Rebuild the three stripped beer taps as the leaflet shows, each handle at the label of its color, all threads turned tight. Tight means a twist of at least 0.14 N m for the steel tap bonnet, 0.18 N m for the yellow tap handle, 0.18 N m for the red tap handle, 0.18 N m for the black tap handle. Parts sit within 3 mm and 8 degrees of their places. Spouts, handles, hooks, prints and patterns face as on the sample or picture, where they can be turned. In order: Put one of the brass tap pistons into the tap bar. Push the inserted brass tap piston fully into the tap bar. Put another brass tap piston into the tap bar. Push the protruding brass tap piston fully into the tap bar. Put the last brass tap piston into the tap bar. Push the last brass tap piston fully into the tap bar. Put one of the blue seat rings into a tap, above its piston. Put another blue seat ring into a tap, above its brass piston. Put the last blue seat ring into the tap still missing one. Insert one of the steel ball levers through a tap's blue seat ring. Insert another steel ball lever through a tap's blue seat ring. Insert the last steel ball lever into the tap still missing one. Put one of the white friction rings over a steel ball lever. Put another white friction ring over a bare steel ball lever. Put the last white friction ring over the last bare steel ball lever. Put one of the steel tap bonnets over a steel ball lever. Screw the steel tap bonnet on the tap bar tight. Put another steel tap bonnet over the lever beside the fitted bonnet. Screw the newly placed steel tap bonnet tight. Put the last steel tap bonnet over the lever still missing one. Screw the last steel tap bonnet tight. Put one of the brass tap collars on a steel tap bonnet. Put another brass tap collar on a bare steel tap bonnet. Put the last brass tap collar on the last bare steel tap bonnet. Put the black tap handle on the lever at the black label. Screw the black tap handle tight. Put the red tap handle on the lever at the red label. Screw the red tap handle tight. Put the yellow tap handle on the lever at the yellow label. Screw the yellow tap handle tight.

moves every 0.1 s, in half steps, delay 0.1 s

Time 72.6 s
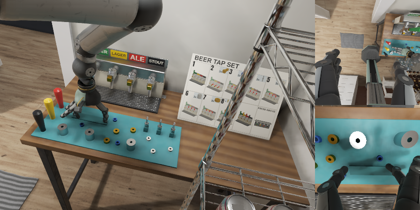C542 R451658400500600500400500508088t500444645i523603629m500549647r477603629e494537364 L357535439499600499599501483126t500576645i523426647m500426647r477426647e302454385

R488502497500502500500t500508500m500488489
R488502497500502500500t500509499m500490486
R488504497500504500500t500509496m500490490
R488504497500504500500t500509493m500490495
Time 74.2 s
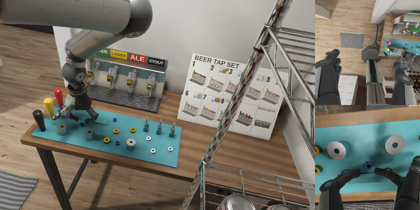C542 R443663399500600499401500516029t500476629i523603629m500522631r477603629e490542367 L357535439499600499599501483126t500576645i523426647m500426647r477426647e302454385

R497504498501502498500
R497504498
R497502498
R498502499
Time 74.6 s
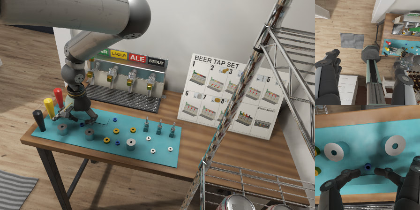C542 R442664399500600500401501517028t500476629i523603629m500522631r477603629e489543368 L356535439499600499599501483126t500576645i523426647m500426647r477426647e302454385

R498504499
R497504498
hold
hold
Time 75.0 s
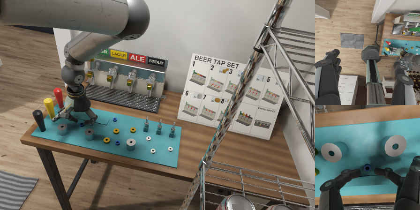C542 R442665399500600500401500517028t500476629i523603629m500522631r477603629e488544368 L357535439499600499599501483126t500576645i523426647m500426647r477426647e302454385

hold
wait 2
R499510497
R499522497e489510505
R499522497e489510505
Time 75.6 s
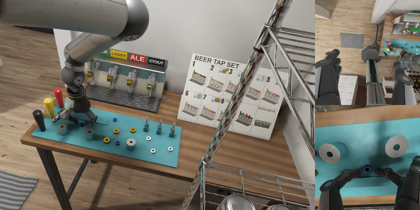C542 R442668398501600500401501517028t500476629i523603629m500522631r477603629e487545368 L356535439499600499599501483126t500576645i523426647m500426647r477426647e302454385

R497514501e492506504
R498508499
Rt500500499m500498500
Rt500502499i500498502m500495499r500498502
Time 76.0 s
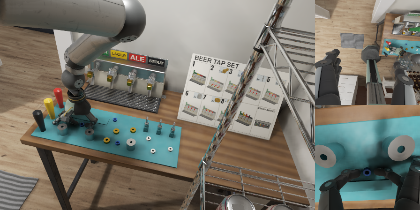C542 R442669398501600500401501517028t500476628i523603629m500521630r477603629e487546369 L356535439499600499599501483126t500576645i523426647m500426647r477426647e302454385

Rt500504498i500494505m500491497r500494505
Rt500504499i500492507m500493498r500492507
R502502497500502500500t500503500m500498499
R502502497t500497502i500502498m500508503r500502498
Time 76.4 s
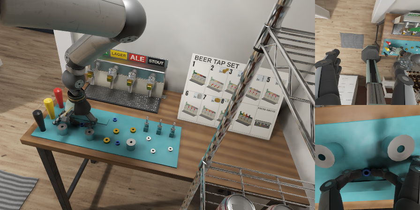C542 R442670399499600500401499517017t500479627i523600631m500514627r477601631e487546368 L356536439499600499599501483126t500576645i523426647m500426647r477426647e302454385

Rt500496503m500508503r500499501
R502504497499500497500t500495503r500499500
Rt500500502m500499501r500502498
Rt500505501i500502498m500495501
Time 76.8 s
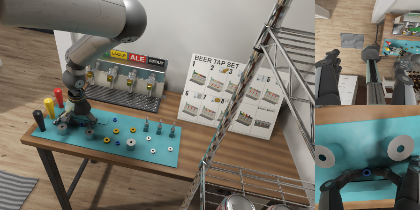C542 R442670399499600500401499517024t500479628i523601631m500520629r477600631e487546368 L356535439499600499599501483126t500576645i523426647m500426647r477426647e302454385

Rm500491501
Rm500496501
Rt500503501m500496501
Rt500499500i500501499m500499500r500501499
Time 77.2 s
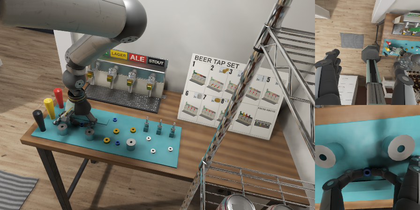C542 R442669399500600500401500517014t500482628i523601631m500514630r477601630e487546368 L356535439499600499599501483126t500576645i523426647m500426647r477426647e302454385

Rt500501499i500499501m500496498r500498501
Ri500495505m500495498r500494505
R502500497t500503499i500492506m500495498r500492506
R507478500498498499500r500491507
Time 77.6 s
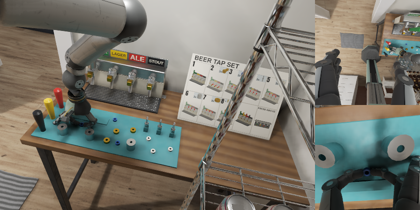C542 R442669399499600500401499517013t500482628i523599633m500513629r477599633e487546368 L356535439499600499599501483126t500576645i523426647m500426647r477426647e302454385

R518456505499496497500t500504499r500492506
R540442520499486497500i500493504m500495498r500496503
R565438532499476497500i500493504
R578440539500474500500i500493504r500501499
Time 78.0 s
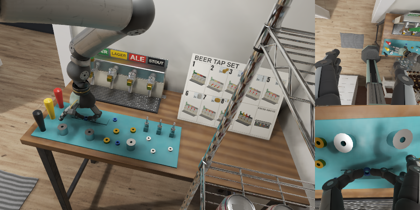C542 R448660402500600500400500509013t500483628i523591638m500513630r477588641e491540367 L356535439499600499599501483126t500576645i523426647m500426647r477426647e302454385

R581444538500474500500i500493504e522452489
R579446540500472500500i500493504e517450492
R578446541500472500500
R581444541500472500500i500494503
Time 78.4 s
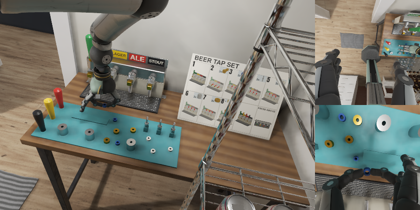C542 R469647412500600500401500486012t500483628i523582643m500513630r477585643e498527362 L357536439499600499599501483126t500576645i523426647m500426647r477426647e302454385

R579442540500472500500
R581444541500472500500
R579444540498470499500e499484502
R577444540499472497500
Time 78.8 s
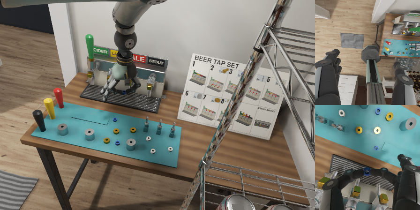C542 R487634421499600500406499465012t500483628i523578645m500513630r477584643e500521360 L357535439499600499599501483126t500576645i523426647m500426647r477426647e302453385

R578446541501472498500
R577450547501472498500e481494524
R570458550500476500500
R553478553500482500500
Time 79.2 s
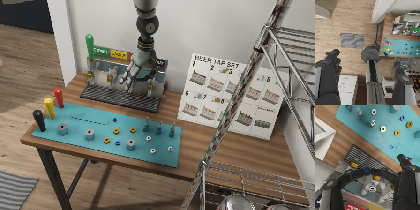C542 R504624431499600500415499447012t500483628i523578645m500513630r477584643e497518364 L357535439499600499599501483126t500576645i523426647m500426647r477426647e302453385

R535494555501488498500
R517504543
R506506531e450536541
R501504513e468532526
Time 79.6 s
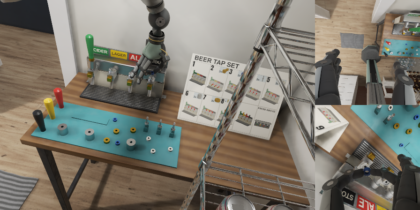C542 R509625441499600500418499443012t500483628i523578645m500513630r477584643e487523374 L357536439499600499599501483126t500576645i523426647m500426647r477426647e302453385

Re485516511
R499496494501500498500
hold
hold
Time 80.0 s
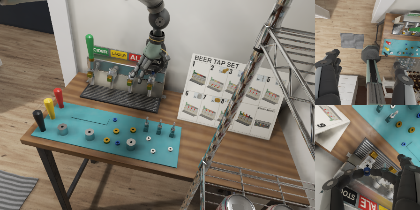C542 R509625441500600500418500443012t500483628i523578645m500513630r477584643e486524375 L357535439499600499599501483126t500576645i523426647m500426647r477426647e302454384

hold
hold
hold
R496498495
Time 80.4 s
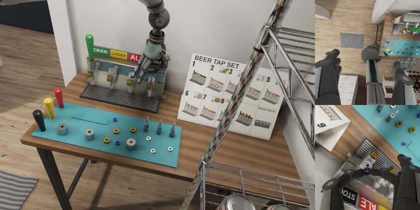C542 R509625441500600500418500443012t500483628i523578645m500513630r477584643e486524375 L357535439499600499599501483126t500576645i523426647m500426647r477426647e302454384

R495498494
hold
hold
hold
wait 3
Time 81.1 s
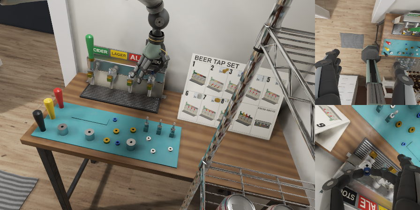C542 R509625441500600500418500443012t500483628i523578645m500513630r477584643e487524374 L357535439499600499599501483126t500576645i523426647m500426647r477426647e302454384

R496504495
R497512498
R497516498
R495518497
R498514496
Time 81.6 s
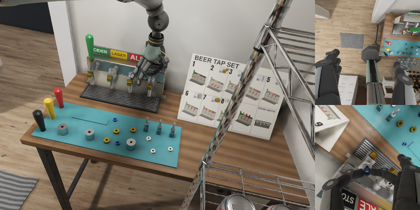C542 R509628441500600500418500443012t500483628i523578645m500513630r477584643e485526375 L357535439499600499599501483126t500576645i523426647m500426647r477426647e302454384

R498508496
hold
R496498495
hold
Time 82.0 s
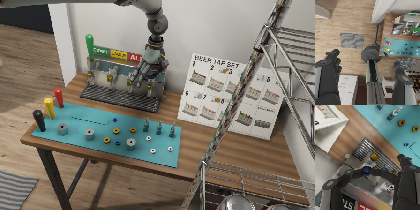C542 R509630441500600500418500443012t500483628i523578645m500513630r477584643e484528376 L357535439499600499599501483126t500576645i523426647m500426647r477426647e302454384

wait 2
Rt500502499m500497499r500502499
Rt500500499m500499500r500501500
Rt500499500m500501500
Rt500499500
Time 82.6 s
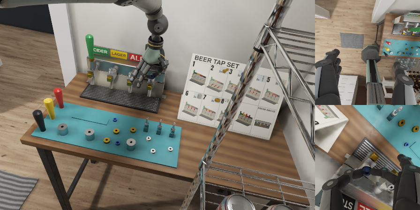C542 R509630441500600500418500443014t500482628i523578645m500514630r477585643e485528376 L357535439499600499599501483126t500576645i523426647m500426647r477426647e302454384

Rt500499500m500501499r500499500
Rt500498500i500502499m500502500r500501500
Rt500494501i500506497m500506500r500503498
Ri500515492m500507501r500511493
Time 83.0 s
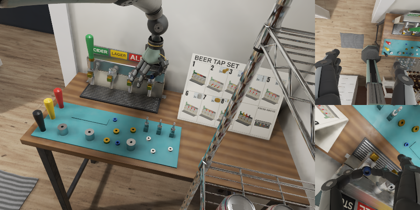C542 R509630441500600500418500443017t500481628i523579645m500516630r477585642e485528376 L357535439499600499599501483126t500576645i523426647m500426647r477426647e302454384

Rt500496501i500517490r500511492
Ri500515490r500513490
Ri500511492
Ri500507494r500508493
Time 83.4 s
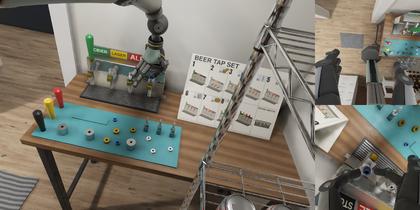C542 R509630441500600500418500443028t500476629i523597634m500522631r477595635e485528376 L357535439499600499599501483126t500576645i523426647m500426647r477426647e302454384

Rr500507494
Ri500502498r500504496
R495486489r500504496
R493466476r500502498
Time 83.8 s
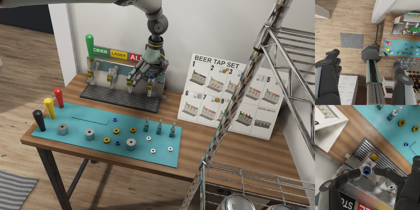C542 R509630441500600500418500443028t500476629i523602630m500522631r477601630e486527375 L357535439499600499599501483126t500576645i523426647m500426647r477426647e302454384

R489466449
R480486416499500502500e574484424
R473510402
R466530404
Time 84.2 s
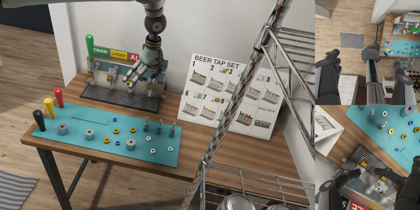C542 R505627426500600500418500443028t500476629i523602629m500522631r477603629e501522359 L357535439499600499599501483126t500576645i523426647m500426647r477426647e302453385

R458546413
R454554418
R453556420
R456556419
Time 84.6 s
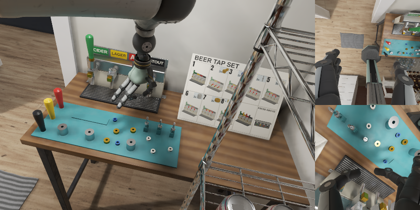C542 R496638408500600500418500442028t500476629i523602629m500522631r477603629e509527346 L357535439499600499599501483126t500576645i523426647m500426647r477426647e302453385

R457556417
R458556416
R460554420e508520474
R460554424e504518483
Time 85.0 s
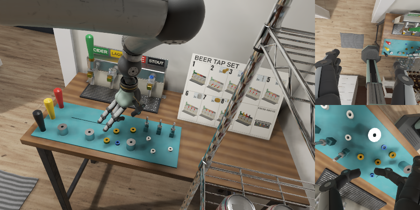C542 R488651391500600500418500443028t500476629i523602629m500522631r477603629e511531338 L357535439499600499599501483126t500576645i523426647m500426647r477426647e302454385

R464554432
R473548448
R480542462
R489532480
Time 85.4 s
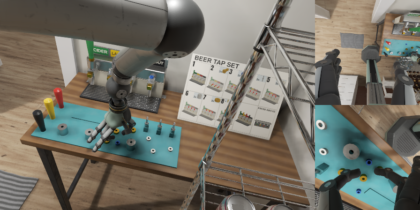C542 R481662379500600500418500442028t500476629i523602629m500522631r477603629e511536336 L357535439499600499599501483126t500576645i523426647m500426647r477426647e302454385

R496520492
R497508498
hold
hold
